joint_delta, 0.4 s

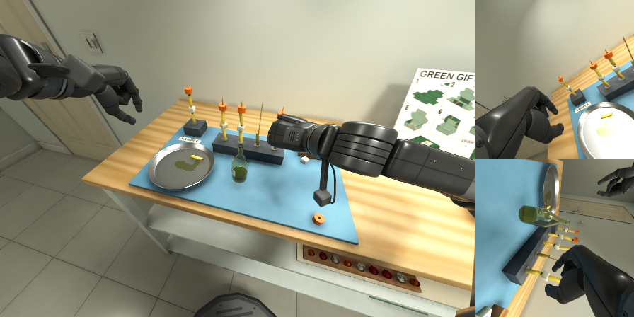R joints 92 62 -67 138 44 -69 -6, 504 -195 138, 77 -36 -53, 42 91 0, 16, tips 15 25 125, 15 68 126, 7 44 74, -10 40 66, -21 39 59. L joints 149 54 -114 119 77 -56 56, 521 172 225, 34 -6 -94, -90 27 -34, 10, tips 15 -29 125, 15 -64 126, 6 -44 74, -10 -40 66, -22 -39 59. Torso joints 182. Base. Head -8 35. Camera 162 -12 407, 71 -11 -70, -14 -99 2

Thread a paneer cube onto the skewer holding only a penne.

R534480484483525348610501t500499500i500500500m500500499r500500500l500500500 L500500500500500500500501t500500500i500500500m500500500r500500499l500500500 B500500500
